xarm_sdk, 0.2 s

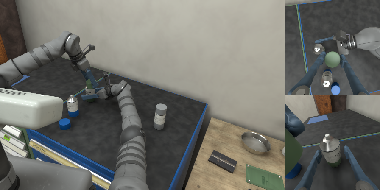R 780 131 1033, 30 84 -44, 94 -34 0, 82. L 712 88 1154, 31 -24 -92, -62 -78 -1, 50. Camera -172 -281 1686, 84 9 -54, 16 -98 8
right.set_servo_cartesian([780.0, 131.2, 1032.9, -179.6, -63.8, 69.9])
right.set_gripper_position(561)
left.set_servo_cartesian([712.2, 87.8, 1154.5, -179.3, -23.1, -38.9])
left.set_gripper_position(342)

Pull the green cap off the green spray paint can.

right.set_servo_cartesian([775.8, 119.2, 1039.9, -179.7, -63.8, 70.0])
left.set_servo_cartesian([645.9, 50.6, 1153.5, -180.0, -22.7, -38.8])
left.set_gripper_position(225)
